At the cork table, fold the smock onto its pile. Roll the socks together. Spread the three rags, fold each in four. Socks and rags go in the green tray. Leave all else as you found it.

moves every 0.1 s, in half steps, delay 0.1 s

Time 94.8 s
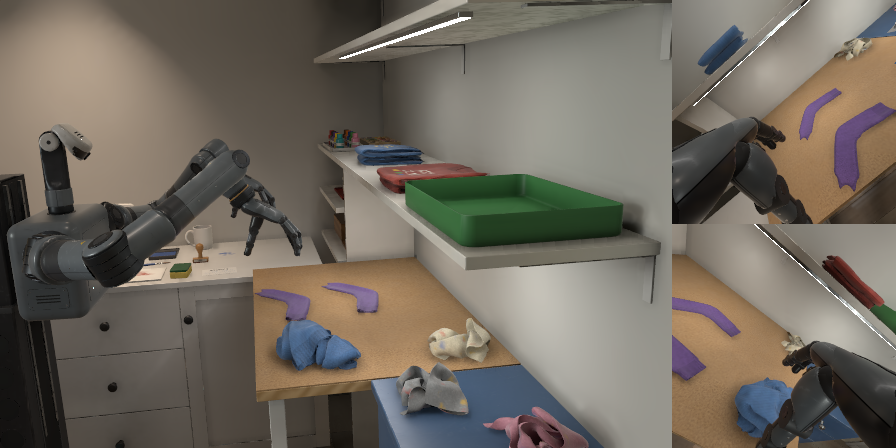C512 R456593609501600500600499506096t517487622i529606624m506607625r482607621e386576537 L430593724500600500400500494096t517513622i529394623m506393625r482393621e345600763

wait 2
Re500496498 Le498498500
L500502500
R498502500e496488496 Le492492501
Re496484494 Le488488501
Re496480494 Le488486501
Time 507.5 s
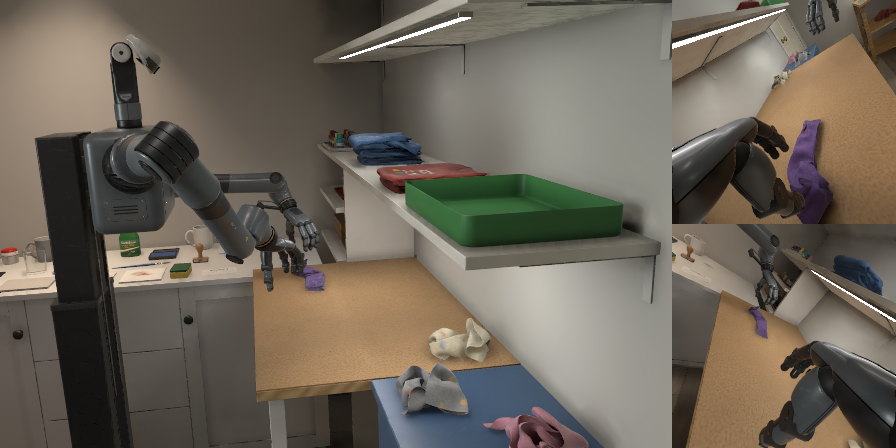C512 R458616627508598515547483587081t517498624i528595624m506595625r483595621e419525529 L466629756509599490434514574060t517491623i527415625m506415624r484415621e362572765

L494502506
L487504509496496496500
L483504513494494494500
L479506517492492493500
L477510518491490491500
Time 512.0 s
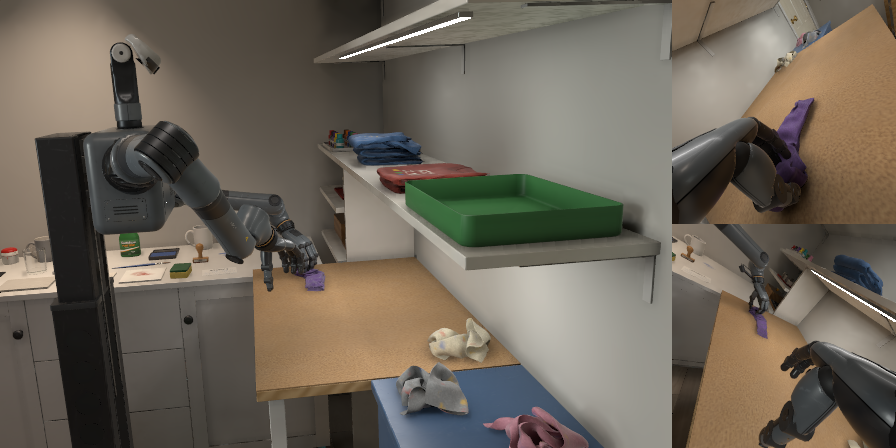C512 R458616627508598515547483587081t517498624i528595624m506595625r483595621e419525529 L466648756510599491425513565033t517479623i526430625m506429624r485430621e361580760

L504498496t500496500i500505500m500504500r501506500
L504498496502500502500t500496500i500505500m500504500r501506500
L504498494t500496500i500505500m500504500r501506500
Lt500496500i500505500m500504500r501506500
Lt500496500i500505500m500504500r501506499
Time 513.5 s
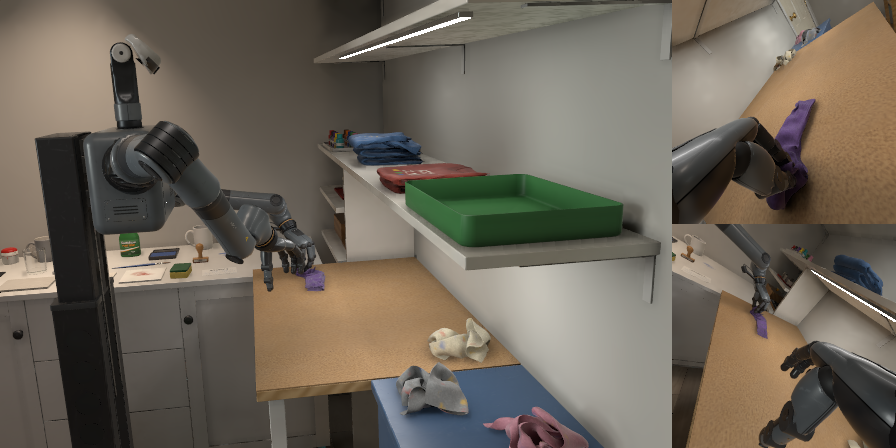C512 R458616627508598515547483587081t517498624i528595624m506595625r483595621e419525529 L467648755508599493425511565002t516466625i524448625m506446626r487452621e362579761

Lt502482494i499510496m500505497
Lt504470488i499516493m500508495
Lt505464483i498521490m500511494
Lt505465484
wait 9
L500498500502500502500
L502496498504500504500
L504494498508502507500
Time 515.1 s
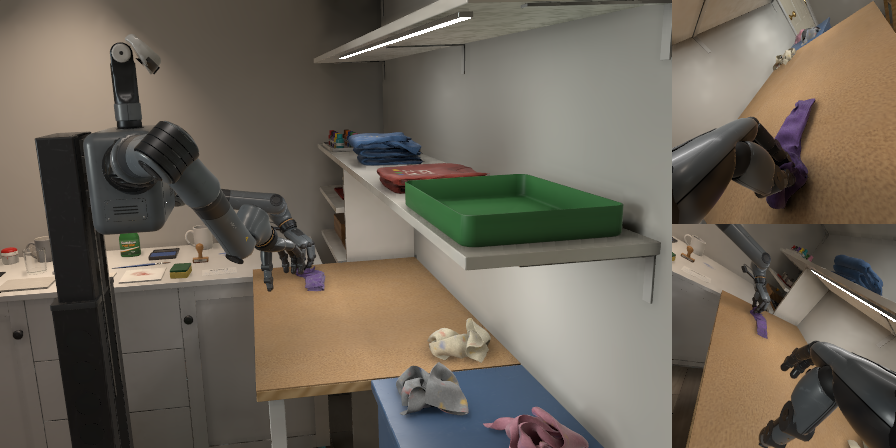C512 R458616627508598515547483587081t517498624i528595624m506595625r483595621e419525529 L467647755507600494424510565000t516464624i524449625m506447625r487452621e362579761

L504492496509502511500
L504490496511502513500
L506488496513504513500
L506488494513504515500
L506488494513504515500
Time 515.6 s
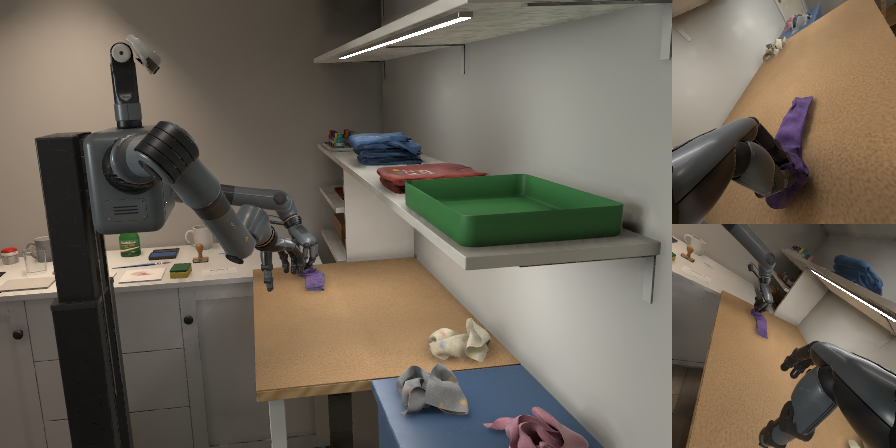C512 R458616627508598515547483587081t517498624i528595624m506595625r483595621e419525529 L468645754496600504426495567000t516464624i524449625m506447625r487452621e367576763

L506490494513504515500
L509490493515506515500
L509490493515506515500
L507492492513504513500
L506494494511504511500
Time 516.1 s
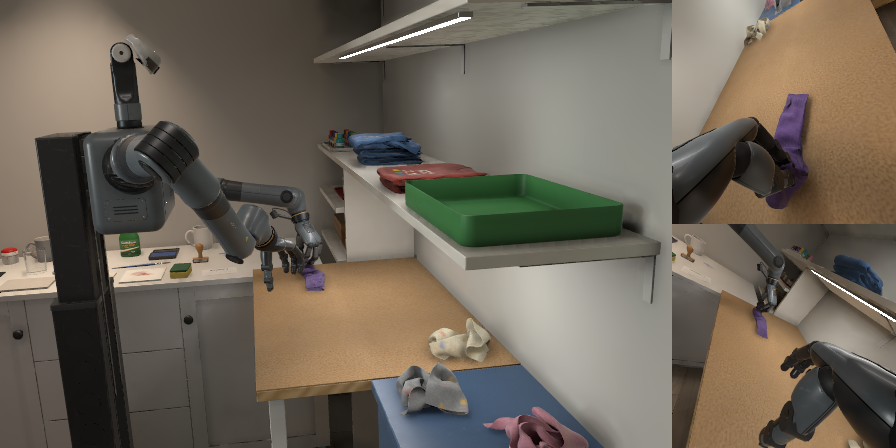C512 R458616627508598515547483587081t517498624i528595624m506595625r483595621e419525529 L469642753483597518431475568000t516464624i524449625m506447625r487452621e375574763

L506494494509504511500
L504496494507504509500
L502498496506502504500
L500498498
hold
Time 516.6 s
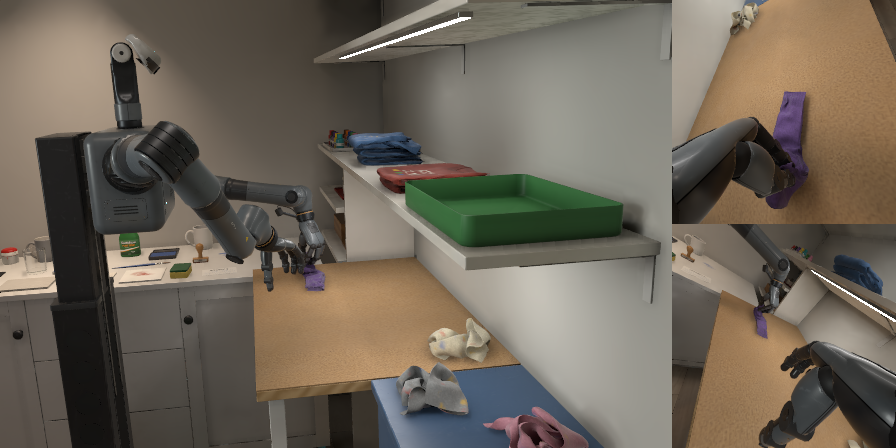C512 R458616627508598515547483587081t517498624i528595624m506595625r483595621e419525529 L470641752476594525435466568000t516464624i524449625m506447625r487452621e380573763

hold
hold
L502500500502500504500
L502500498506500506500
L502500498507500509500
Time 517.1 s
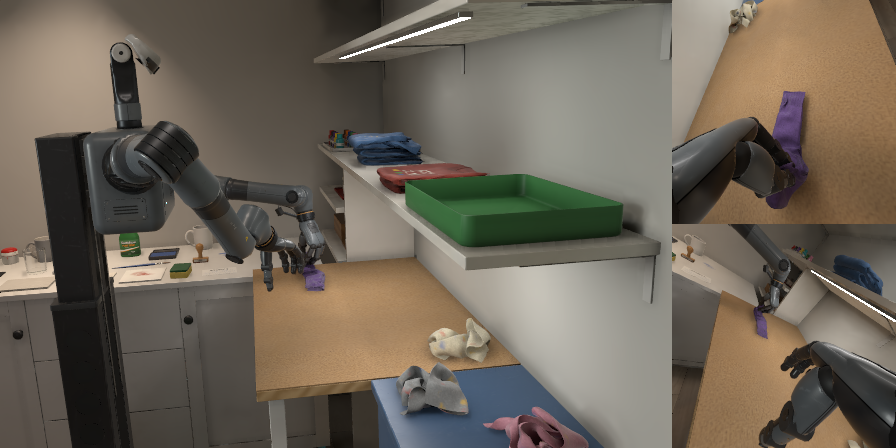C512 R458616627508598515547483587081t517498624i528595624m506595625r483595621e419525529 L470641752475593526435464567000t516464624i524449625m506448625r487452621e381573763

L502500498511500511500
L504502496515500513500
L506502494517500515500
L506502496517500517500
L504502496517500517500
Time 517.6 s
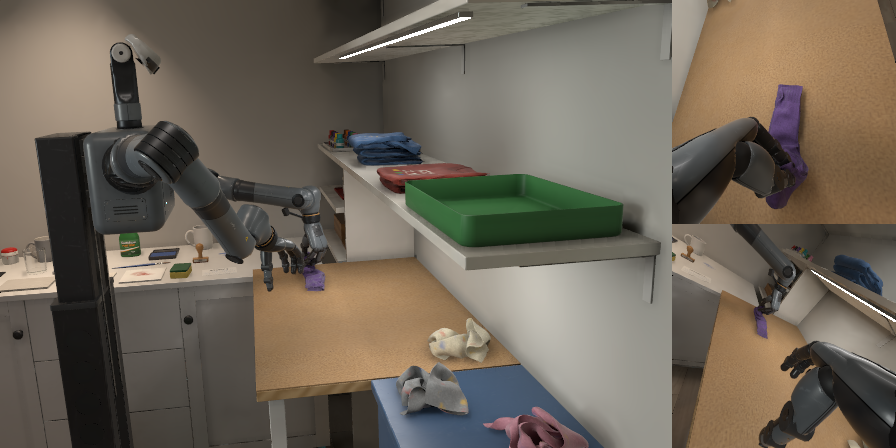C512 R458616627508598515547483587081t517498624i528595624m506595625r483595621e419525529 L471641752464585537441448561000t516464624i524449625m506448625r487452621e388574761

L504504496519500517500
L504504496519500517500
L504504496517498517500
L504504496517498517500
L504506496517500517500
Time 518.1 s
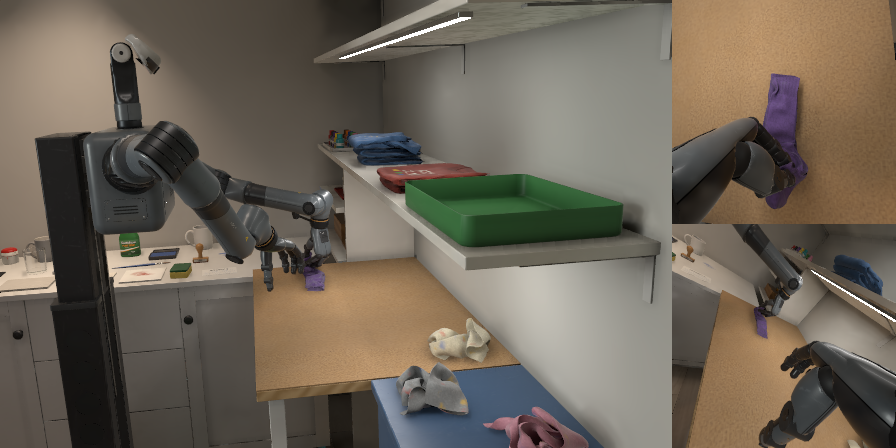C512 R458616627508598515547483587081t517498624i528595624m506595625r483595621e419525529 L471642752451573549449431552000t516464624i524449625m506448625r487452621e398574755

L502506496517500517500
L502506498515500515500
L502504498513500513500
L502504498509500509500
L500502498508500507500
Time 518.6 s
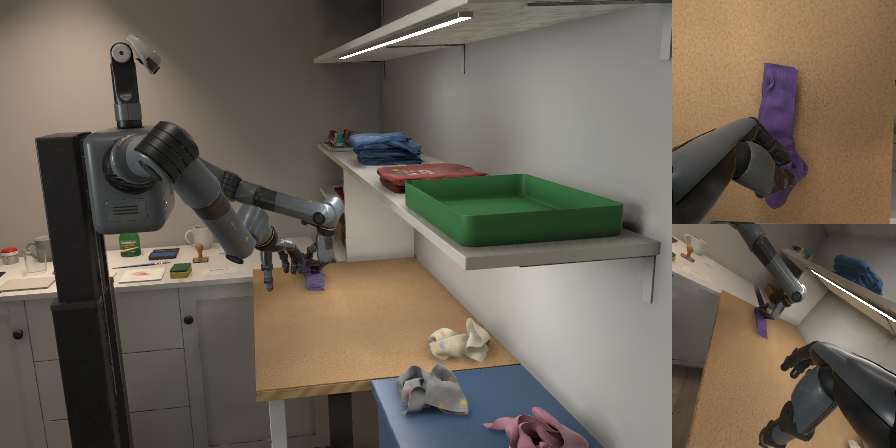C512 R458616627508598515547483587081t517498624i528595624m506595625r483595621e419525529 L472643751441555558461417539000t516464624i524449625m506448625r487452621e408575749

hold
L500500500
hold
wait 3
L500498498t505466485i498519491
L500498496500498500500t503478491i499509496m500502497r499493500
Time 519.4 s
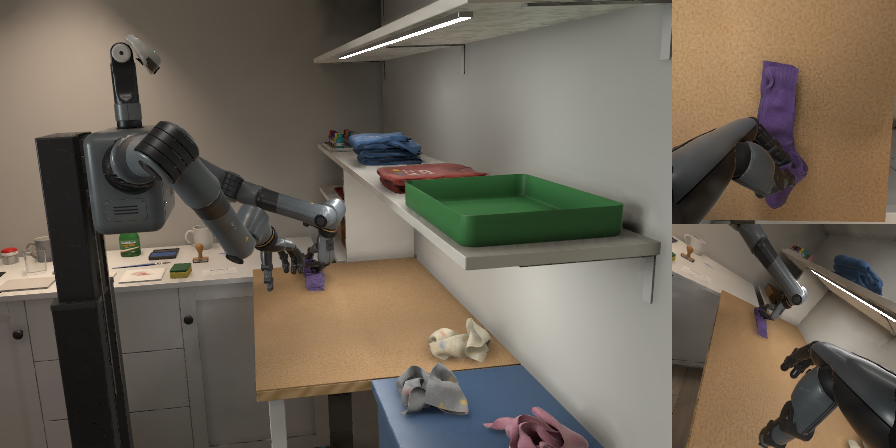C512 R458616627508598515547483587081t517498624i528595624m506595625r483595621e419525529 L472643751440553560463415537000t516464624i524449625m506448625r487452621e409575747

L502496496t502499498i501492500m500489500r498480502
L504494496t501512499i501486499m500484500r498481500
L504492494500500498500t501516500i502482500m500487500
L504494494t500515500i502483499m500489500r499493498
L502494496t500506500i501491500m500495500r500495499
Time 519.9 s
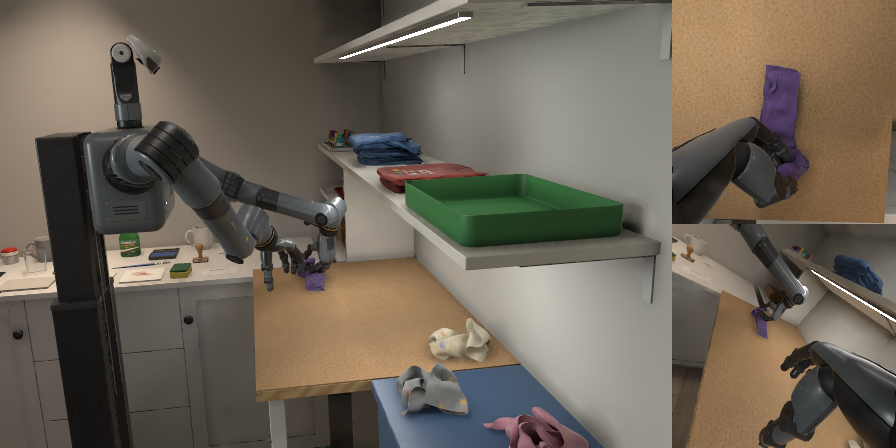C512 R458616627508598515547483587081t517498624i528595624m506595625r483595621e419525529 L473642750440553559462415537025t517475623i525434625m506432624r486433621e410575747

L504494496i500498500
L506492496
L504494496
L502496496
L502496498
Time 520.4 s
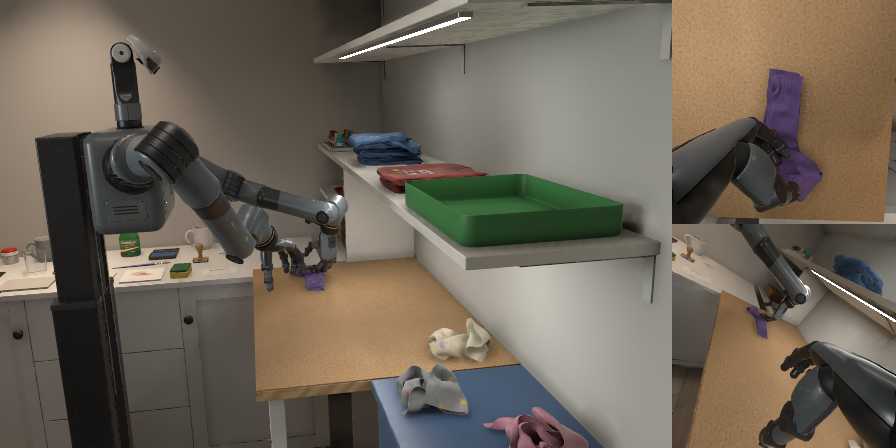C512 R458616627508598515547483587081t517498624i528595624m506595625r483595621e419525529 L474641749440553559462415537033t517478623i526429625m506429625r485429621e411575746

hold
hold
hold
L504496494t500505500i501494500m500494500r499494500
L509490491498500500500t500511500i501489500m500489500r499489500
L513482487496500498500t500513500i501487500m500487500r499487500
